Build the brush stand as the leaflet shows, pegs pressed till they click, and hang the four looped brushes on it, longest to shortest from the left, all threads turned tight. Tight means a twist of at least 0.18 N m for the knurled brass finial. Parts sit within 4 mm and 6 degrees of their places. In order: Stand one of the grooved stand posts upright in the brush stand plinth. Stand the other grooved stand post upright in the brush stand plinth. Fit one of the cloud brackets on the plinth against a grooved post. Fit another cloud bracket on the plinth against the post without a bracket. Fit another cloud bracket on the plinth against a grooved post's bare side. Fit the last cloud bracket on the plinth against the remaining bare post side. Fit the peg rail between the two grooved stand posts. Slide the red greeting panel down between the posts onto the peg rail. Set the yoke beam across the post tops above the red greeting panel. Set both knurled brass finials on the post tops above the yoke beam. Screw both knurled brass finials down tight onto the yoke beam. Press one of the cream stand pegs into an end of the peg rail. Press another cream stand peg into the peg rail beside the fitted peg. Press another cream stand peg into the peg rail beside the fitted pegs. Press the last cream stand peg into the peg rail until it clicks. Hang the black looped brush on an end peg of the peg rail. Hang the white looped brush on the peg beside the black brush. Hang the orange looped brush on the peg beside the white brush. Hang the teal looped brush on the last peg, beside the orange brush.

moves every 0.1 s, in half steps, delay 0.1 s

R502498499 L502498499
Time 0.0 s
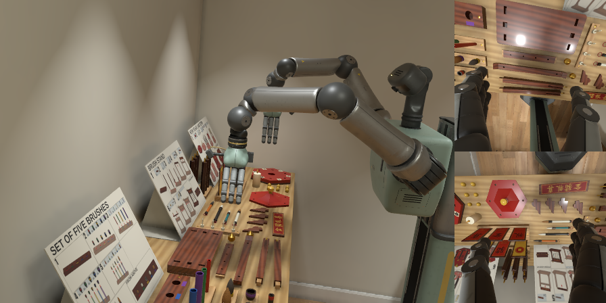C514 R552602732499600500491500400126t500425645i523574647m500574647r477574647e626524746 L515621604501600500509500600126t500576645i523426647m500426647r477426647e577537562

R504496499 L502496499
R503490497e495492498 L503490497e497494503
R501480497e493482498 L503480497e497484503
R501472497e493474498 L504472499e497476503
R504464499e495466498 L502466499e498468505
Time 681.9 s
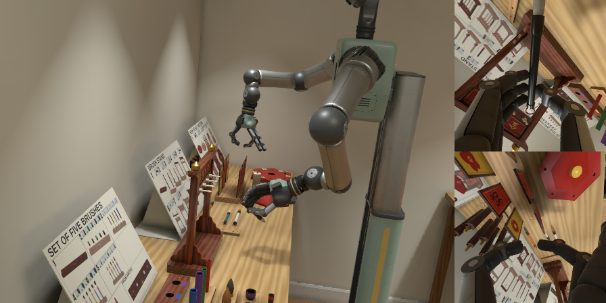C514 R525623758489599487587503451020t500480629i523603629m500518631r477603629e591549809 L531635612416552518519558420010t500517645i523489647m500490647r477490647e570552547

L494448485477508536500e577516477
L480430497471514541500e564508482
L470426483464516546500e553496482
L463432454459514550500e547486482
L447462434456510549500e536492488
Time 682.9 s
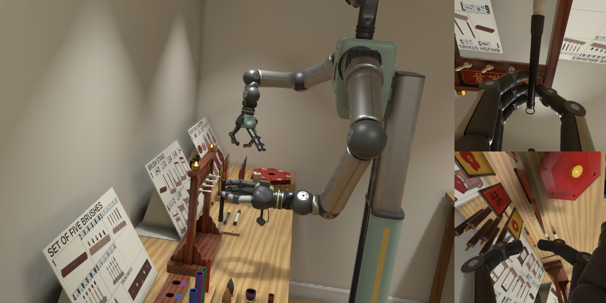C514 R524623758489599487587503451020t500480629i523603629m500518631r477603629e591549809 L508619590401500517483501401010t500517645i523489647m500490647r477490647e595557542

hold
L503498503
hold
hold
R503498501
R503498503 L501498504
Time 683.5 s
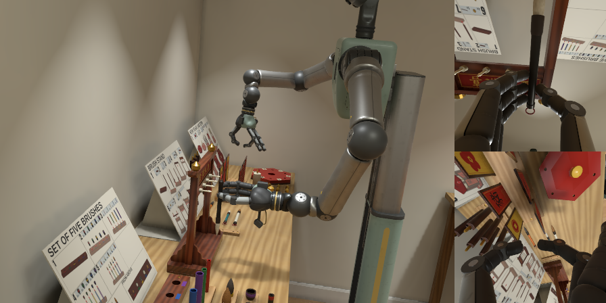C514 R525623758489599487587503451020t500480629i523603629m500518631r477603629e591549809 L507619590401500517483500401010t500517645i523489647m500490647r477490647e595558543

hold
hold
hold
L491510504
L481522505498498501500e509528514
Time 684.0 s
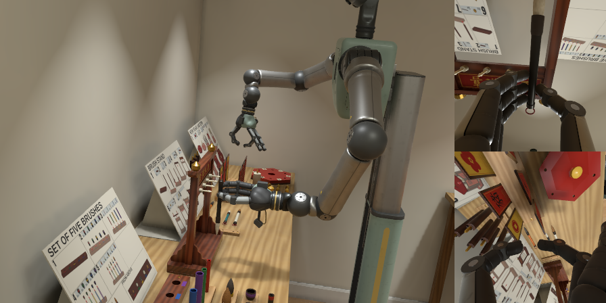C514 R525623758489599487587503451020t500480629i523603629m500518631r477603629e591549809 L507619590401500517483500401010t500517645i523489647m500490647r477490647e595559543

L481532505
L489538504
L491540504498500501500
L493540503
L488526502
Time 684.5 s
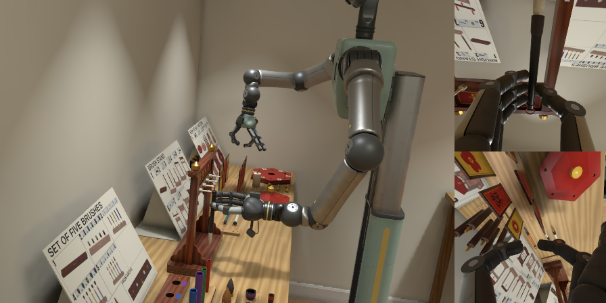C514 R525623758489599487587503451020t500480629i523603629m500518631r477603629e591549809 L502629592401499516484498401010t500517645i523489647m500490647r477490647e597567548

L484510502
L482502503
L482498504
L482498503
L482500503
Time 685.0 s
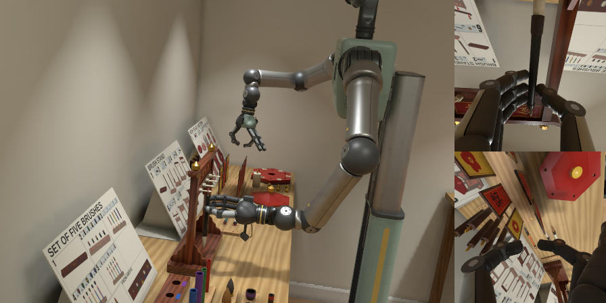C514 R525623758489599487587503451020t500480629i523603629m500518631r477603629e591549809 L497632592401499516484498401010t500517645i523489647m500490647r477490647e595571551

L490502502
L498504501
hold
hold
L503498501
hold
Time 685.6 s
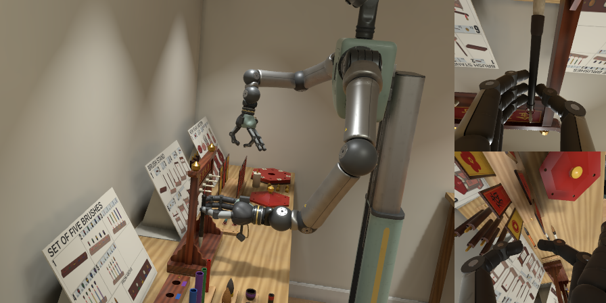C514 R525623758489599487587503451020t500480629i523603629m500518631r477603629e591549809 L495633593401500516484498401010t500517645i523489647m500490647r477490647e594572552

R502500499498502501500
R499510487494504502500e501494504
R497524475488508502500e501492504
R495536463480514503500e510502503
R494544455476518505500e517518500
R495542459477516507500
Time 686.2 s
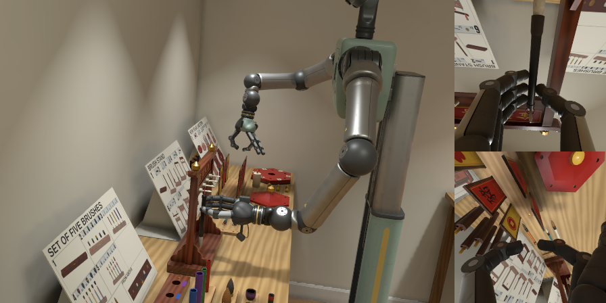C514 R524628753487597479584500445020t500480629i523603629m500518631r477603629e592549810 L495633593401500516484498401010t500517645i523489647m500490647r477490647e594572552

R497532469481512507500
R500516483491508504500 Lt500488496m500508497
hold
hold
hold
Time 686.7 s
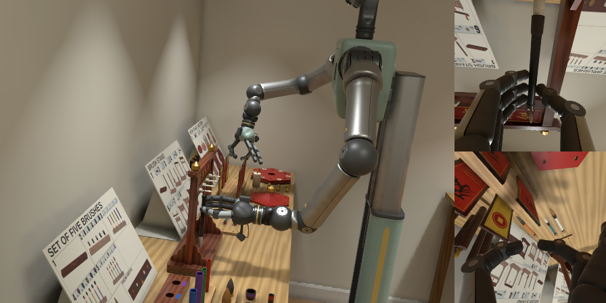C514 R522635746481593469578495438020t500480629i523603629m500518631r477603629e596553809 L495633593401500516484498401010t500517645i523489647m500490647r477490647e594572552

Lt500494498i500504498m500504498r500503499
Lt500500499i500499500m500499500r500501500
Lt500501500r500499500
Li500499500m500499500
Lt500501500i500499500m500499500r500499500
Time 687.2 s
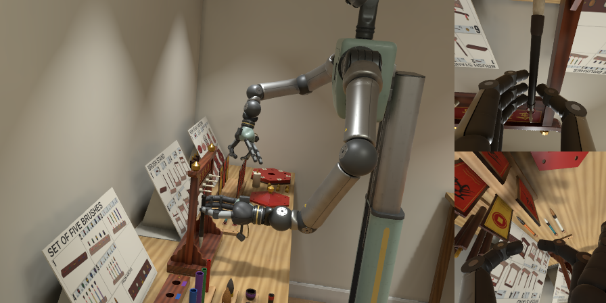C514 R523635746481593469578495438020t500480629i523603629m500518631r477603629e596553809 L495633593401500516484498401013t500519645i523488647m500488647r477489647e594572552

Li500499500m500499500r500498500
Lt500505500i500495500m500495500r500495500
Lt500507500i500491500m500491500r500490500
Lt500505500
Lt500502500
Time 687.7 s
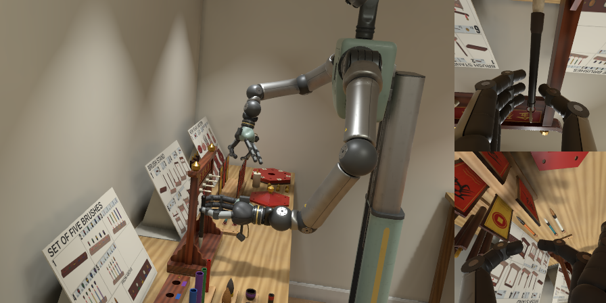C514 R523635746481593469578495438020t500480629i523603629m500518631r477603629e596553809 L495633593401500516484498401023t500524645i523482647m500483647r477483647e594572552

Lt500499500
Lt500498500
L510498498
L525498497
L537500495
L538498494
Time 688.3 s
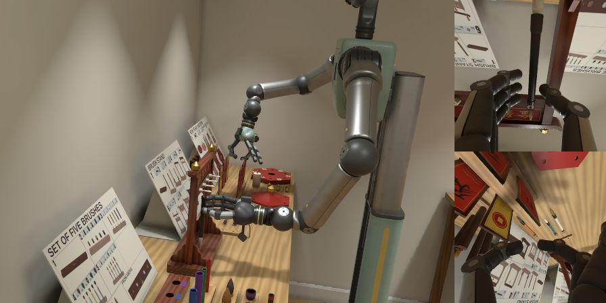C514 R522635746481593469578495438020t500480629i523603629m500518631r477603629e596553809 L497633592401500516484498401027t500523645i523479647m500479647r477478647e595572551

L530498495
L514498497
hold
hold
hold
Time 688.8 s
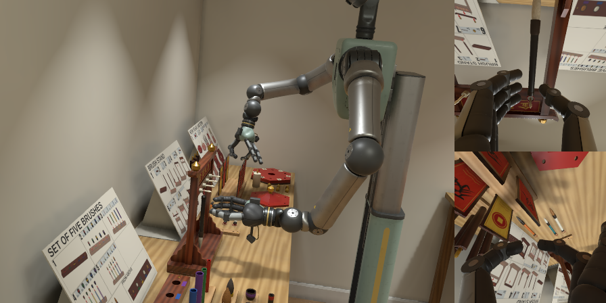C514 R523635746481593469578495438020t500480629i523603629m500518631r477603629e596553809 L503633591401500516484498401027t500523645i523479647m500479647r477478647e598571550

B497497500
B489490500
B477481500
B466472499
B460467499
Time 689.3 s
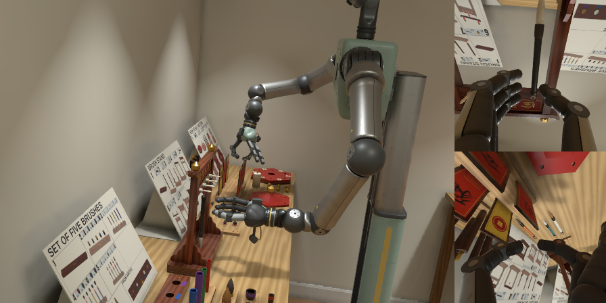C514 R526636748482593469578495438020t500480629i523603629m500518631r477603629e602553813 L507634594401500516484499401027t500523645i523479647m500479647r477478647e603571553

R508496505 B457464500
L500498500 B458465500
B464470500
B474479499
R494500496500500500500 B486489500
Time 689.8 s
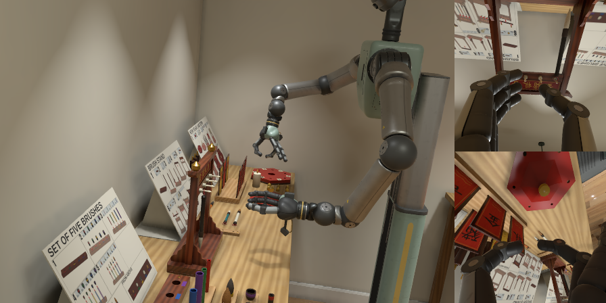C514 R553635765481593469578495438020t500480629i523603629m500518631r477603629e626553827 L533632610401499516484498401027t500523645i523479647m500479647r477478647e627571568

hold
hold
hold
hold
hold
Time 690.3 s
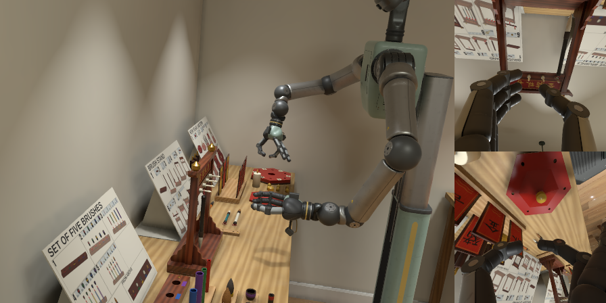C514 R555635766481593469578495438020t500480629i523603629m500518631r477603629e630553829 L535633611401500516484498401027t500523645i523479647m500479647r477478647e631571570

hold
hold
R499500498
hold
hold
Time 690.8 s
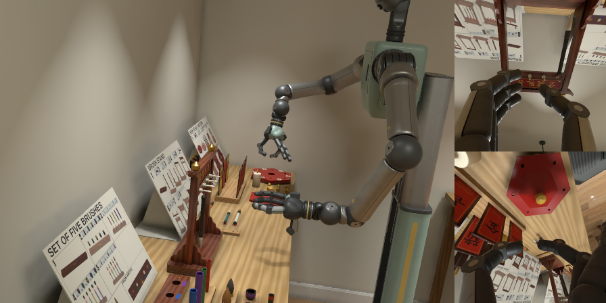C514 R556635766481593469578495438020t500480629i523603629m500518631r477603629e630553829 L536633612401500516484498401027t500523645i523479647m500479647r477478647e631571570

L504496500508496488500t500498500i500501500m500501500r500502500
L504494500520490473500
L503494501530486461500
L499494503537482450500
L499494503539480445500
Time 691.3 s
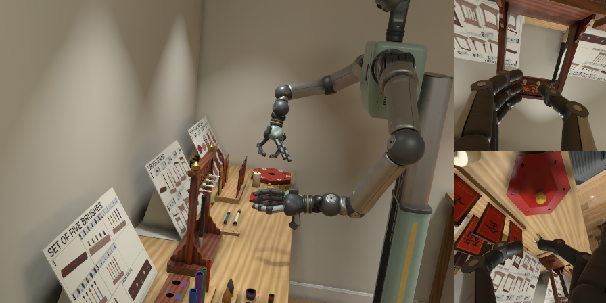C514 R556635766481593469578495438020t500480629i523603629m500518631r477603629e630553829 L536633611402515511491514401024t500522645i523479647m500480647r477480647e630564565

L501494502540482447500
L498492501540480447500
L498492501537478445500
L500492500531476452500
L500492500528474455500
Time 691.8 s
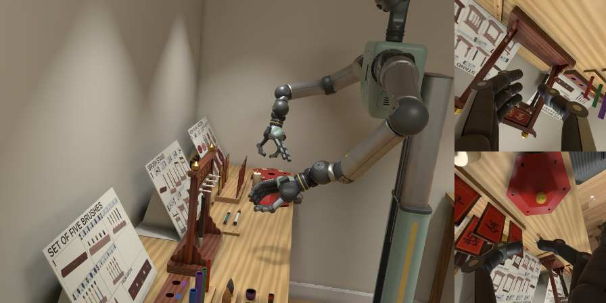C514 R556635766481593469578495438020t500480629i523603629m500518631r477603629e630553829 L536633612419558507524545414024t500521645i523479647m500480647r477480647e624541556

L500496500522472457500
L499496498519468459500
L500496500515466460500
L499496503514464458500e457536521
L497496503512462457500e437542530
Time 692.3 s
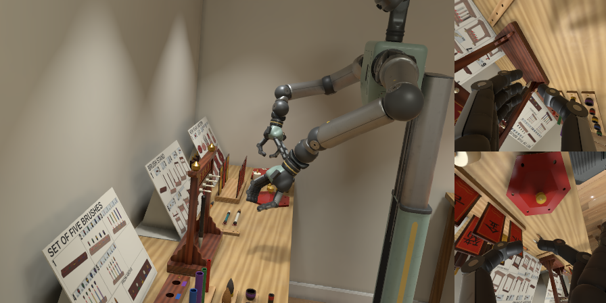C514 R556635766481593469578495438020t500480629i523603629m500518631r477603629e630553829 L536632612444583502563544436024t500521645i523479647m500480647r477480647e618534556

L495498504511458455500
L497500508511454451500
L495506527513454450500e405550566
L491516561513460455500e393536579
L486522593508470465500e392526588
